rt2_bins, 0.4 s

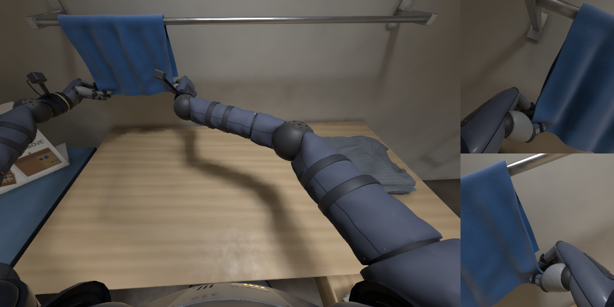R 726 228 1097, 56 72 -41, 83 -48 28, 0, tips 15 40 126, 20 54 126, 4 49 125, -12 47 122, -28 49 109. L 721 488 1091, 59 -70 -41, -81 -52 -28, 0, tips 15 -37 125, 21 -50 126, 5 -48 125, -12 -47 122, -28 -49 109. Base. Head 0 49. Camera 130 1 1388, 66 0 -75, 0 -100 0

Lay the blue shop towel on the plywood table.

0 100 125 143 128 132 129 255 128 128 128 128 128 128 128 128 128 128 128 128 128 128 128 99 128 144 128 131 129 255 128 128 128 128 128 128 128 128 128 128 128 128 128 128 128 128 128 128 128 128
